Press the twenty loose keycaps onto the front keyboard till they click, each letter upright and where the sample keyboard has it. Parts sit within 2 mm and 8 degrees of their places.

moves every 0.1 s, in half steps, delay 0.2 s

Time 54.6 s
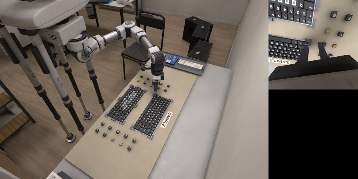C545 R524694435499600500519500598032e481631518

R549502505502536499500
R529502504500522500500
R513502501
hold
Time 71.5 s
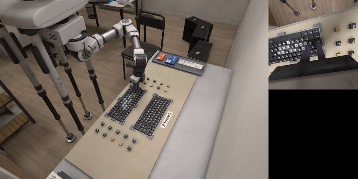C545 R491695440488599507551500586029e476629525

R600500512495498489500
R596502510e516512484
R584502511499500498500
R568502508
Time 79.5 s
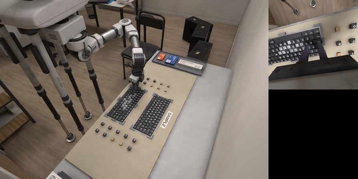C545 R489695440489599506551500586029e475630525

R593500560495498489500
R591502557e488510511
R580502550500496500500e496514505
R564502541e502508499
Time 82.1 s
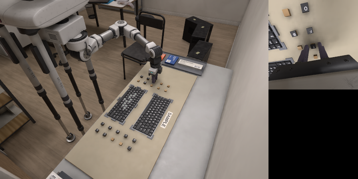C545 R522702461500600499547500588032e466635534

hold
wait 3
R500486500
R498474497
R484468484
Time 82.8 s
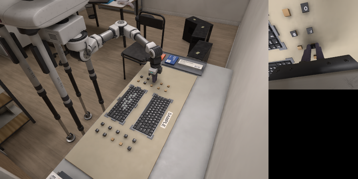C545 R522702461500600499547500588016e466635534

R467474465501502502500
R445482443
R429488427500502500500
R421494418500502500500
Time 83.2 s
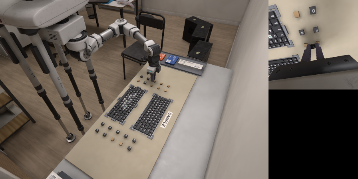C545 R518696457500600500548500588016e467632533

R420498417500502500500
R420502417500504500500e541504458
R420502417e546506450
R420502417
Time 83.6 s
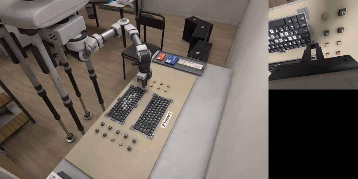C545 R502695440500600500549500587016e472630528

R421506418498502501500
R428514425
R439520438499504503500
R460522459
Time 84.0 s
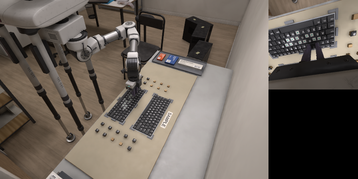C545 R485695424501600500551500586016e482631517

R481518479
R496510493
R499504498
hold
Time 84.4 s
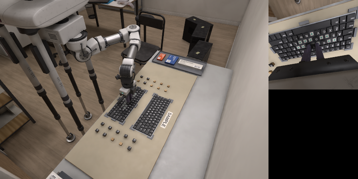C545 R478699416500600500552500586016e488633507

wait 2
R500504500
R500508500
R500510500
R500508500
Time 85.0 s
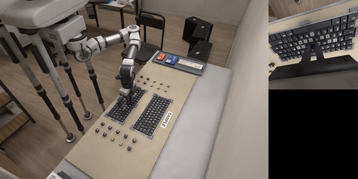C545 R478700416500600500552500586016e488633507

R500506500
R500502500500498500505
hold
hold
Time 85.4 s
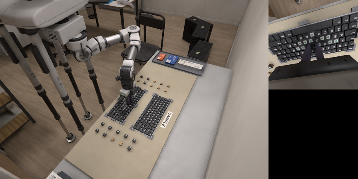C545 R478702416500600500552500585016e488634507

hold
hold
hold
R494490506508500512500
R488482511514500524478
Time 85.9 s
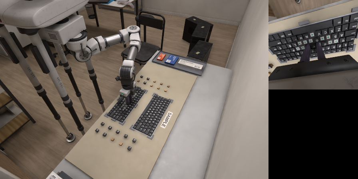C545 R478702416500600500551500586021e488634507

R490484507512502521500
hold
hold
hold
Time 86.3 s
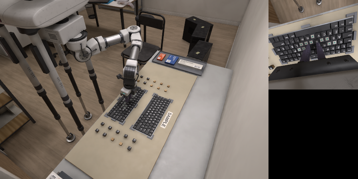C545 R476699418489599506551500586021e489633505

hold
hold
R500506500504500507500
R500514500508500512500
R499524498507500510500
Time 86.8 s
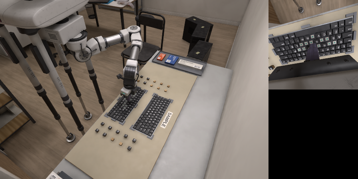C545 R476699418488599507552500586000e489633505

R499528498
R500524500
R500526500
hold
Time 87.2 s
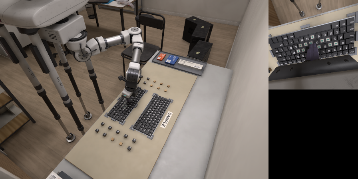C545 R476702418483598511552500586000e490635502

hold
R500504500
R502484503500498500532
R512468518498498497500
R524458539493498490500e471484553
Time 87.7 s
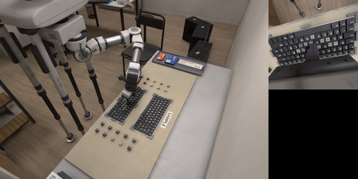C545 R476702418483598511552500586000e490635502

R542468563492498484500
R555482579488496479500
R562494589489496481500
R563496590491496482500
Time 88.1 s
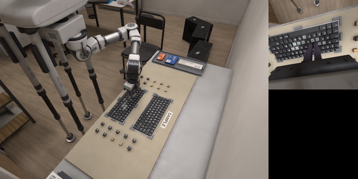C545 R483695427490599506550500586014e485632512

R563500590495496489500
R562500589498496497500
R555502579500496500500
R545502564500496500500
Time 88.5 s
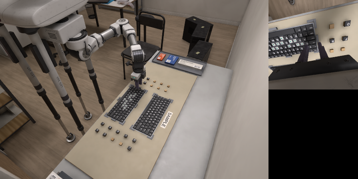C545 R496694445500600500548500588032e470631531

R532502544e478506515
R520502525e488508508
R508502512
hold
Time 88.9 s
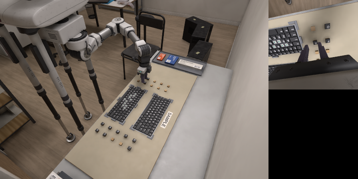C545 R504695457500600499546501589032e461632538

hold
R500500500
R500502500
R500516500
R500530500
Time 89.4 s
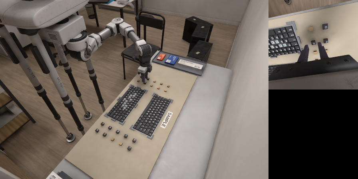C545 R505695458500600500546500589032e461632538

R502534499
R500528500
R500516500
hold
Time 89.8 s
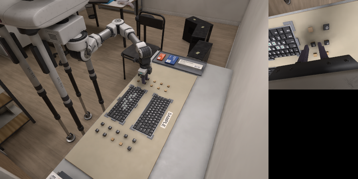C545 R505698458500600500546500589032e461634538

hold
R500500500500500500483
hold
hold
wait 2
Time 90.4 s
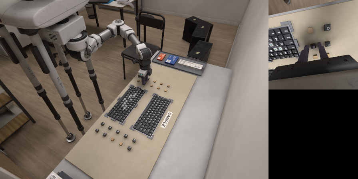C545 R505701458500600500546500589032e461635538

hold
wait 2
R500488500
R498476497
R484470484500502500500
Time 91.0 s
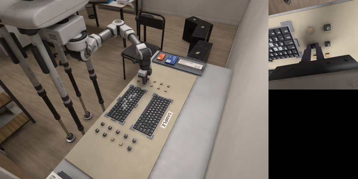C545 R505701458500600500546500589016e461635538

R468474466
R449480445500504500500
R433488429500504500500
R425494420500504500500
